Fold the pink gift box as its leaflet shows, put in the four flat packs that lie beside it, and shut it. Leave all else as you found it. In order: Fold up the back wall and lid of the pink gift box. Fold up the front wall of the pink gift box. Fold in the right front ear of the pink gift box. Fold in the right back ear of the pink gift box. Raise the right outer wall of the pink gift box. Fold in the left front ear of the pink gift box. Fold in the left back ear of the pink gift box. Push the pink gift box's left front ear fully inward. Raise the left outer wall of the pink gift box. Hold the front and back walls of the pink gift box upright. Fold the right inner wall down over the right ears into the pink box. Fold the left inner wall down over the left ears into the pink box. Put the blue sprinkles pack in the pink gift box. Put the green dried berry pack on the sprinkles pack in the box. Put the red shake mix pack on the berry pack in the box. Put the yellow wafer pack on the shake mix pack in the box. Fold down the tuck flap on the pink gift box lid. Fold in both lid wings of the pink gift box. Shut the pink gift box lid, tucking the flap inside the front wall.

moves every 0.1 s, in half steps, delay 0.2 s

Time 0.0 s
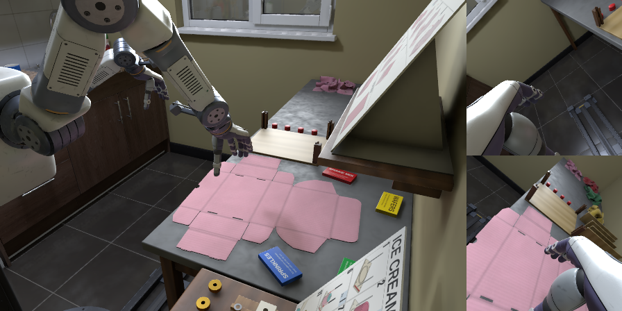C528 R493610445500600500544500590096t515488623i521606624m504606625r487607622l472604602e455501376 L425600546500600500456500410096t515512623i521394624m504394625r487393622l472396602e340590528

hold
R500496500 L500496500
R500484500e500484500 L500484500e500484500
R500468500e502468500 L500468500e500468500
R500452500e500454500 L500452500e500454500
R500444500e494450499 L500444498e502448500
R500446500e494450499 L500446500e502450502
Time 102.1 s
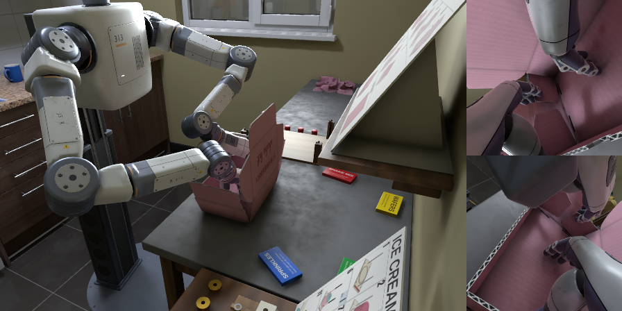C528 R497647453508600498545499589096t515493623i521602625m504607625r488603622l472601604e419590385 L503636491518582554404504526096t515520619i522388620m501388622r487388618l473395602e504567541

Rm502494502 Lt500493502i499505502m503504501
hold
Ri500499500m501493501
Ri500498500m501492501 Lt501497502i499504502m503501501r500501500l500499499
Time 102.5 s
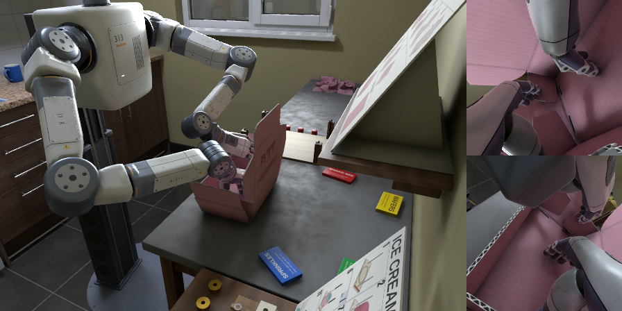C528 R497647453508600498545498589096t515492623i521602625m504606625r488603622l472601604e419590385 L504636491518582554404504526096t514518619i522388621m501389622r487392621l472397603e504567541

Ri499497501 Lt501498501
Ri499497501m502492502 Lt501497501i499504502m502501501r500501500l499499499
Ri500496501m502491502 Lt501496501i498505502m502502501r500502500l499499499
Ri500495501 Lt501497501
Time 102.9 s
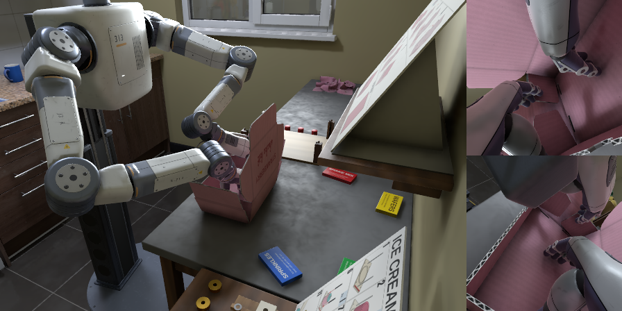C528 R497647453508600498545498589096t515491622i521601626m504605625r488603622l472601604e419590385 L503636491518582554404504526096t514515620i523390622m502391623r487394621l473399604e504567541

Rm502490502
Ri500495501 Lt501501500i499501500m502499500
Ri500494502m502489502 Lt501502499
Ri500494502 Lt501503499
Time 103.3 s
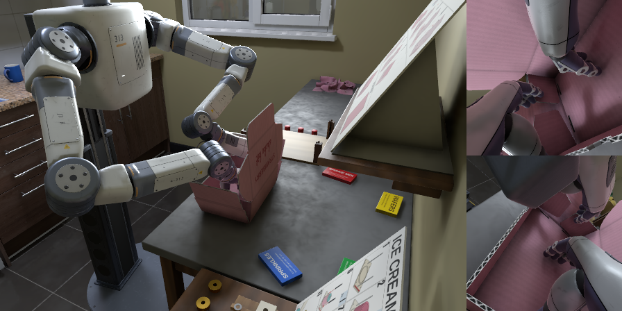C528 R497647453508600498545498589096t515491622i521600626m504605625r488603622l472601604e419590385 L503636491518582554404503526096t514514621i522392623m502393624r487395621l473401605e504567541

Ri500493502m502489502 Li499500500m502498500
Ri500494501 Lt501501500
Ri500496500m502488501 Lt501501500
L508506497t501496502i498502501m502500500
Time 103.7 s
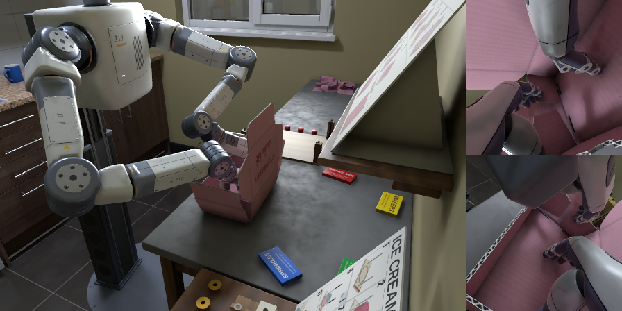C528 R497647453508600499545498589096t515490622i521598627m504604625r488603622l472601604e419590385 L504636491518582554404504526096t514518619i523392622m502392624r487395621l473401605e504567541

Ri500497500m502489501 L510506497t501494502i498503501
Ri500497501 L510506497
Ri501496501 L512506496t501496501m503500500
Ri501495502m501492502 L514508496
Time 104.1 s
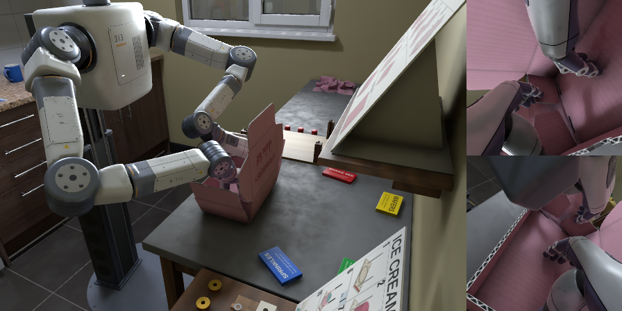C528 R497647453508600499544498590094t515491622i520599626m505601625r488603622l472601604e419590385 L504636490518582554404504526096t514515621i522393623m501393624r487395621l473401605e504567541

L514508498
Rm500493502 L512508498
Rm500494502
Ri500497500
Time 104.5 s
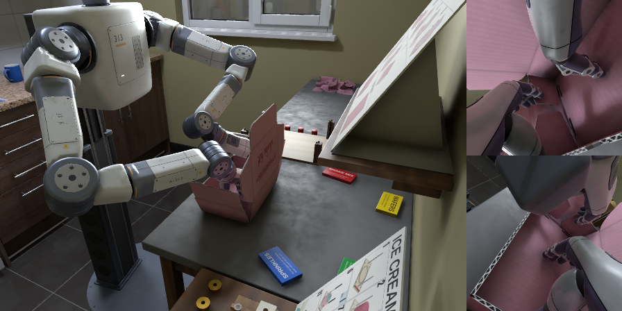C528 R497647453508600499544498590092t515491623i521597627m505600625r488603622l472601604e419590385 L505636490518582554404504526096t513513621i522394623m501395624r487395621l473400605e504567541

Ri500499500m500495501 Lt502497502i499502501m503500501r500503500l499498499
Ri500501500
Ri501503499m500496501
Ri501503499
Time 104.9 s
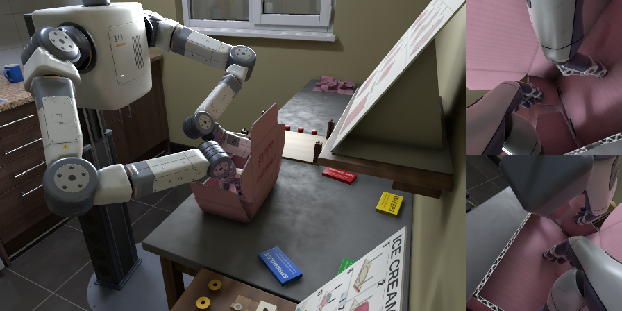C528 R497647453508600499544498590091t514492623i521596627m504600625r488603622l472601604e419590385 L505636490518582554404504526096t513514621i522395624m501396625r487398621l472400605e504567541

Ri501504499m500496502
Ri501505499m500497502 Lt502492503i499505502m503503501r500503500l500502501
Ri501505499 Lt501492503i499506502
Ri501504499m500497501 Li499505502l500501500
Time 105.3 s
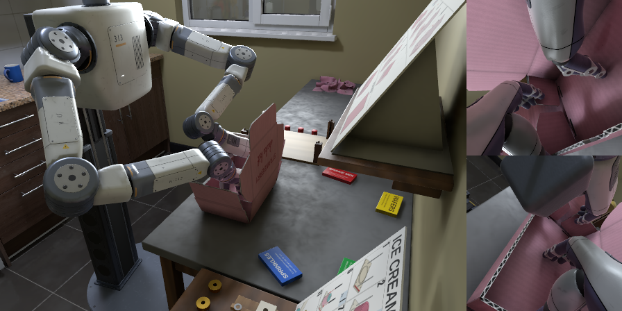C528 R497647453508600499544498590092t514492623i521599626m504601626r488603622l472601604e419590385 L505636490518582554404504526096t514511623i522397625m501397625r487399621l472401605e504567541

Ri500503499 Lt501498501i499500500m502498500r500497500l500497498
Rm500498501 L510508499t502502500i499496499m502494499r500493500l500494497
Ri500501500 Lt502503499i499494498m502493499r500493500l500494497
Li499494498m503493499r500494500l500495497
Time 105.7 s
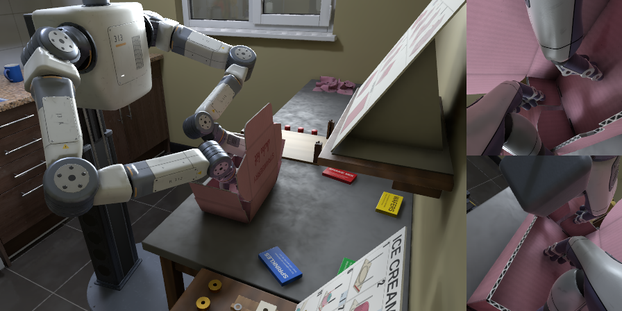C528 R497647453508600498544498590094t514492623i522602625m504601625r488603622l472601604e419590385 L505636490518582554404504526096t513511623i522399626m501399626r487399621l473403606e504567541

Lt502501500i498495498m503494499l499495497
Rm500499501 Lt502501500i498496498m504495499l499496498
L508508499m504496499
Lt503498501m505496500
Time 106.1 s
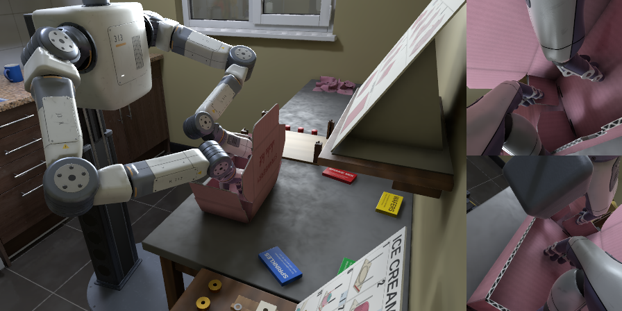C528 R497647453508600498544498590094t514492623i522603625m504601625r488603622l472601604e419590385 L505636490518582554404504526096t514516622i522394624m500393624r487391621l472395602e504567541

Ri499500500 Li498497498
Rm501500502 Lt503496501i497497498m506497500
Lm507498500
Lt502496501i497497498
Li497497498m508498500
Rm500501501 Lt501499501i497497498
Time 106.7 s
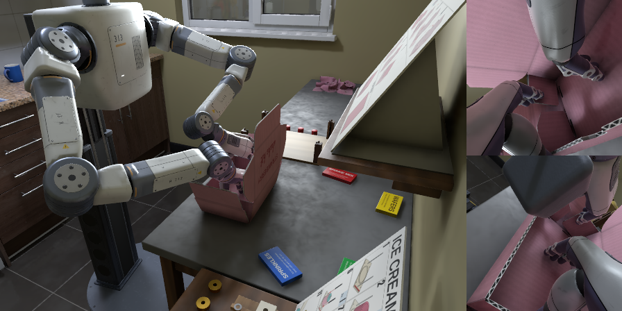C528 R497647453508600498544498590094t514493623i521603625m504601626r488603622l472601604e419590385 L505636490519582554404505526096t516513622i522394624m501392625r487392621l472394601e504567541

Li496496497m509499500
Li496495497m509499500
Li496494496m510499500
Rm500502501 Li495493496m510500500
L510508499t502496501i495492495m510500500
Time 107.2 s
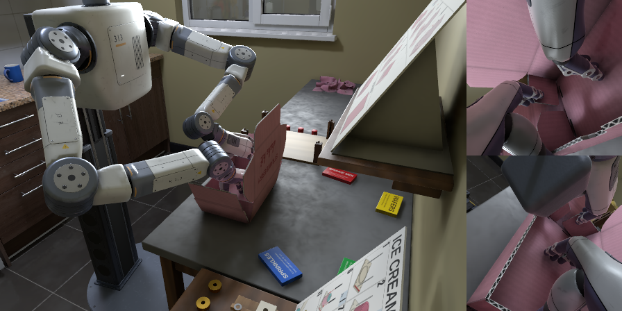C528 R497647453508600498544498590094t514493623i521603625m504601625r488603622l472601604e419590385 L505636490519582554404505526096t515515622i522393624m502391625r487392621l472394601e504567541

Li494492495m510501500
Li494492495m511501500
Li494491494m511502500
Rm500503501 Li493490494m511503500
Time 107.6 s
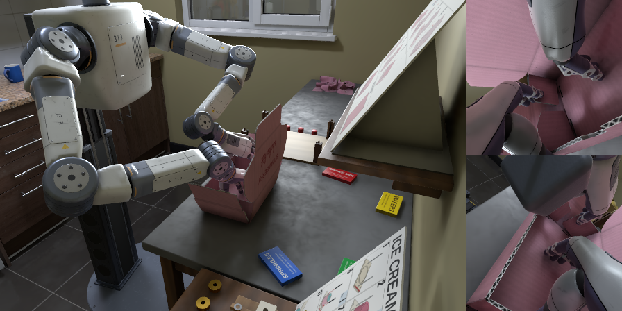C528 R497647453508600498544498590094t514493623i521603625m504601625r488603622l472601604e419590385 L505636490519582554404505526096t516512623i523392623m502390624r487392621l472394601e504567541

Li493490493
Lt500500501i493490493m512504500
Li492490493m512505501
Lt500500501i492490493
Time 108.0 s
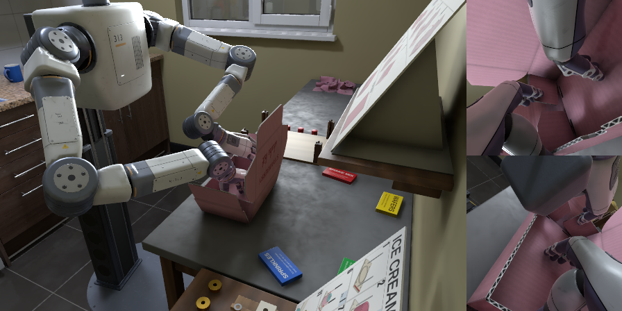C528 R497647453508600498544498590094t514493623i521603625m504601625r488603622l472601604e419590385 L505636490519582554404505526096t516512623i523391623m502390624r487392621l472394601e504567541

Rm501504500 Lm512506502
Li491491494
Li491492494m511506502
Lt502494502i490493494
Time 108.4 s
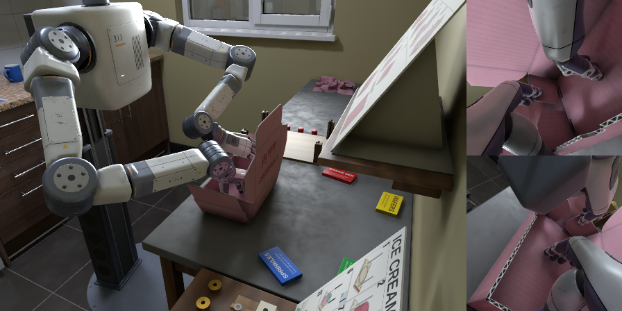C528 R497647453508600498544498590094t514493623i521603625m504602625r488603622l472601604e419590385 L505636490519582554404505527096t514517621i523388622m504391624r487392621l472394601e504567541

Li490493494
Ri501499500 Lt501497501i490493494
Li489493494m511504500
Rm500504501 Lt501500500i489493494
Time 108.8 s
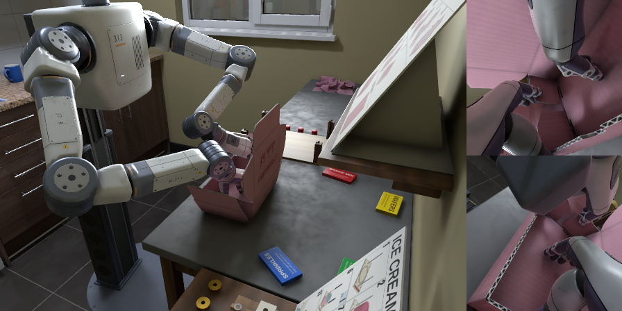C528 R497647453508600498544499590094t514493623i521603625m504602625r488603622l472601604e419590385 L505636490519582554404505527096t516511623i523388622m504393625r487392621l472394601e504567541

Li489493494
Lt500501500i488493494
Li488494494
Lt500501500i488494494m511503500
Li488494494
Li487494494
Li487494494
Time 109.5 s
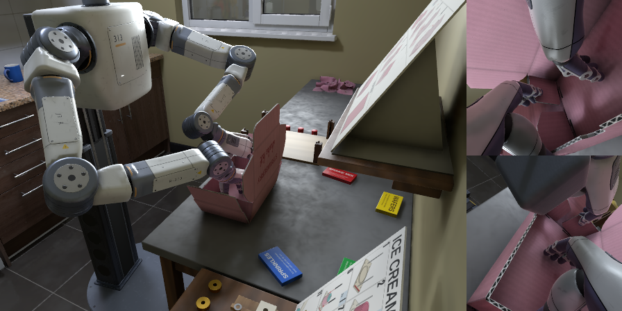C528 R497647453508600498544498590094t514493623i521602625m504602625r488603622l472601604e419590385 L505636490519582553404505527096t515514622i522388622m504393625r487392621l472394601e504567541

Li487494494m511502500
Rm500505501 Li487494494
Li487495494
Li486495494
Lt501498501i486496495
Lt501497501i492499498m506501500r500504500l500503502
Lt500493502i497505502m502501500
Lt500488503i498508504m501503501
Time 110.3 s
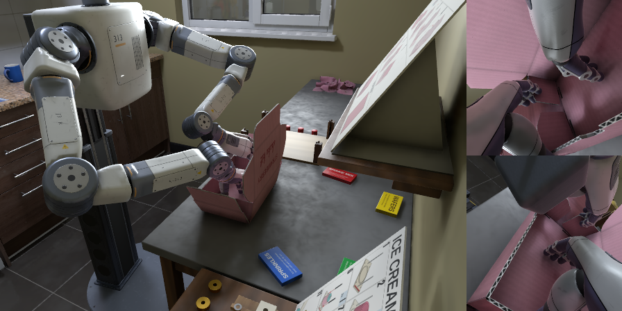C528 R497647453508600498544498590094t514493623i522602625m504602625r488603622l472601604e419590385 L505636489519582553404505528096t515514622i522385619m504393625r487392621l472394601e504567541

Lt500487503i498509504
Lt501488503
Lt501491502
Lt501494502i498505502m502498500
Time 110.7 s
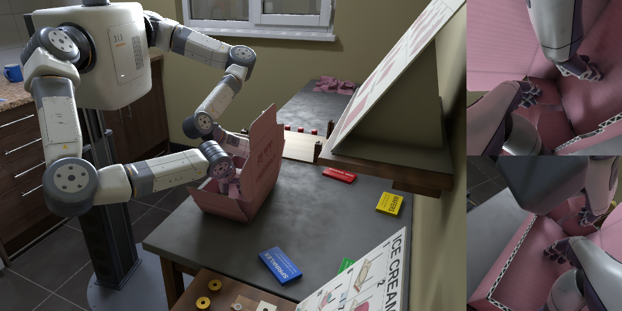C528 R497647453508600498544498590094t514493623i522602625m504602625r488603622l472601604e419590385 L505636490519582554404504527096t514508624i523389621m502397626r487396621l472397603e504567541

Lt501497501i498503501
Rm501506501 Lt501499501i498502501m502497499
Lt502498501i498501501m502497499
R500508500499500504500 Lt502498500i498501500
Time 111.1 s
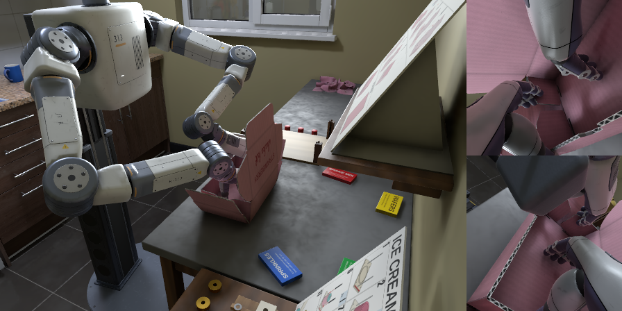C528 R497647453508600498544498590094t514493623i522602625m504602625r488603622l472601604e419590385 L505636490518582554404504527096t513510623i523390622m502397626r487396621l472397603e504567541

R508468501494500501500m501506500 Lt502498501i498501500m502497500
R514424502493500495500
R517392495493500491500t499498501m500498499 Lt501500500i498501500
R506390485493500491500t497496501m499495499 Lt501500500m503499499
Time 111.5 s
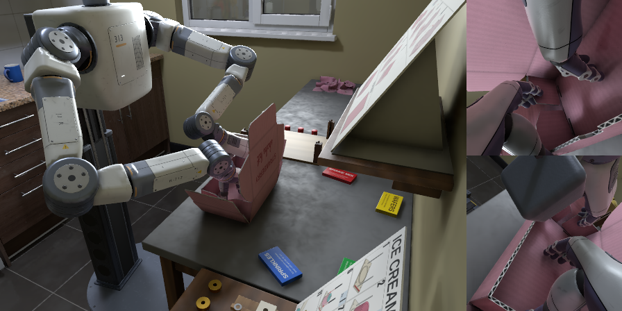C528 R498643453508600496544500590094t518495623i522602625m505607626r488603622l472601604e420588384 L506637490518582554404504527096t514511623i523389621m501394625r487396621l472397603e504567541

R498394474493500491500 Lt501498501i498502501
R490402459493500491500 Lt501497501m502501500
R484412446493500491500 Lt501495501i498504501
R473430429493500491500 Lt501493502i498505502m502502501
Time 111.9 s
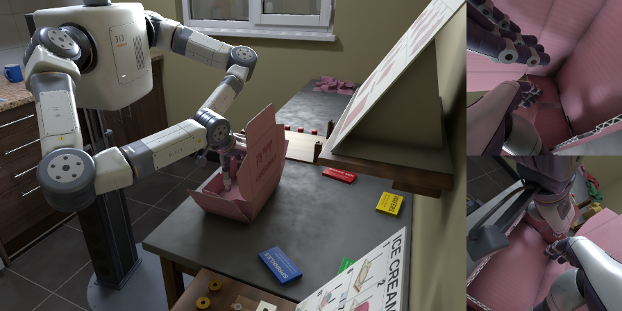C528 R499621449515598491544501590096t516491624i522602625m504603625r488603622l472601604e420579378 L506637490518582554404503527096t514512623i523388621m502393624r487396621l472397603e504567541

R467450416493498491500 Lt501496501i498503501m502501500
R462472407493498491500 Lt501499501m502500500
R461486401493500491500 Lt501501500i498501500
R459494401493500491500 Lt501501500m502499500
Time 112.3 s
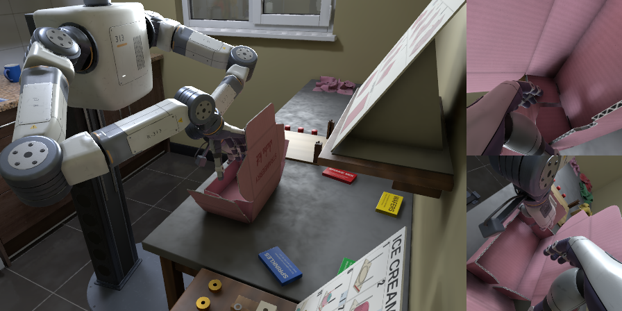C528 R493608434522597486544503590096t515491624i522602625m504603625r488603622l472601604e407568369 L506636490518582554404503527096t514509624i523390622m502394625r487396621l472397603e504567541

R459496401493500491500 Lt501501500
R463504402493500491500 Lt501501500
R467518404492500489500 Li498501501
R476546423492500489500 Lt501501500
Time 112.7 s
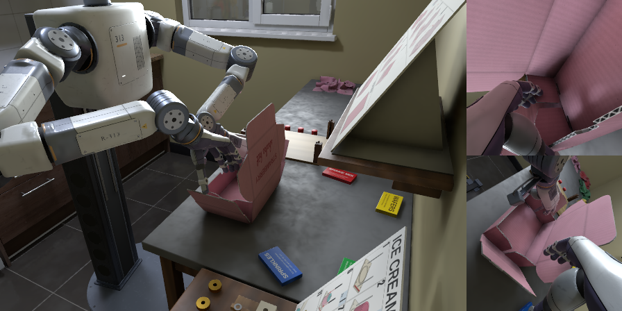C528 R485606414528594481544504590096t515491624i522602625m504603625r488603622l472601604e388556364 L506637490518582554404503527096t514511623i523389621m502393625r487396621l472397603e504567541

R487578455493500491500 Li498501500
R496580484493500495500
R499548496495500497500
Lt500497501i498502501
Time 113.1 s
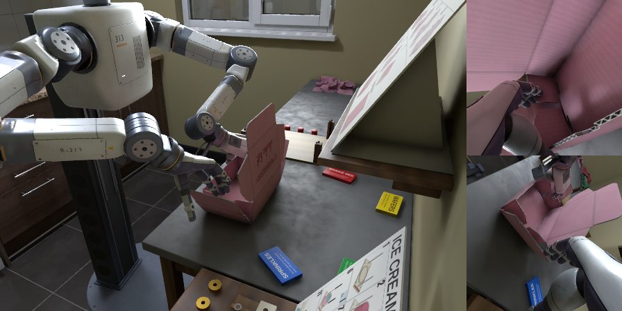C528 R481616401535591477544506589096t515491624i522602625m504603625r488603622l472601604e381552364 L506637490518582554404503527096t515512623i523389621m502392625r487396621l472397603e504567541

Lt500494502i498504502m502502500
Lt501493502
Rm502501500 Lt501494502i498505502m502503501r500502500l500501501
Li498505502m502503501r500503500l500502501
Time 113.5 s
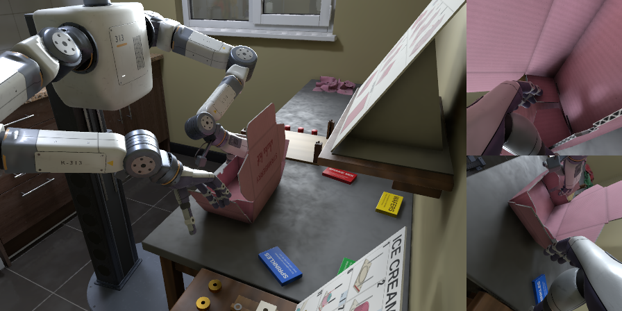C528 R481619400536590476545506589095t515491624i522602625m503601625r488603622l472601604e381553365 L506637490518582554404503527096t514510624i523389622m502393625r487396621l472397603e504567541

Rm502502500 Li498505502r500503500l500502501
Lt501499500m502502500
hold
Rm502503500 L502502500500500498500t501502500i498502501m502500500r500499500l500499499
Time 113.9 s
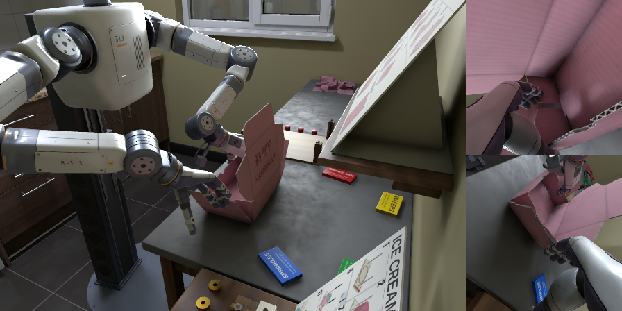C528 R481619400536590476545506589095t515491624i522602625m504601625r488603622l472601604e381553365 L506637490518582554404503527096t514507625i523391623m502396626r487399621l472399604e504567541

L502500500499500496500t500506498i498500500m502496499r500494499l500495497e501494496
L504498499497500494500t501508497i498498499m502493498r500491498l500492495
Lt501507497m502494498r500492498
L504500499499498496500t501505498i498500499m502496498
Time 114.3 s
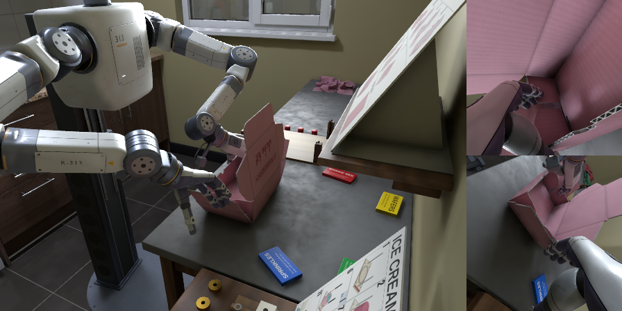C528 R481619400536590476545506589096t515491624i522602625m504602625r488603622l472601604e381552365 L506636490519582554404505527096t514512623i523391623m502394625r487395621l472396602e505566541

L502500500t501503498m503498499
Lt502502498i497502500m503498499
L500500500500500500500m504499499
Rm501502500 Lt501502498i497501500r500501501l500501501
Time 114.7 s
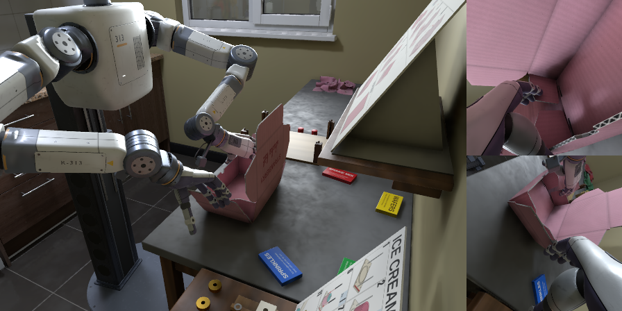C528 R481619400536590476545506589096t515491624i522602625m504602625r488603622l472601604e381552365 L507636489521582553404507526096t514519620i523388621m502389623r487389619l472392599e505566541

Lt500495502i498503501m502502501r500505502l500504503
Lt500492503i498504501m501503501
Rm500501500
Lt500495502
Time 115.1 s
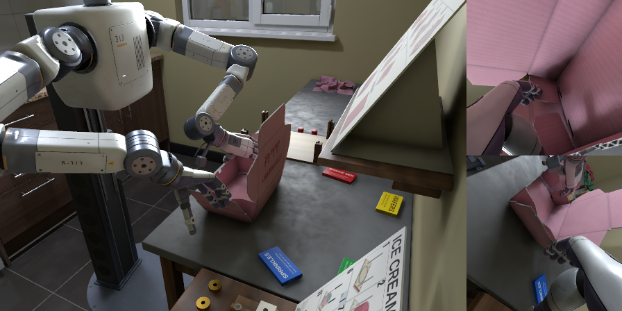C528 R481620401536590476545506589096t515491624i522602625m505603626r488603622l472601604e381553365 L507636489521582553404508526096t515518619i523388621m503389623r487392621l472394601e505566541

hold
Li498502501
hold
Li498503501
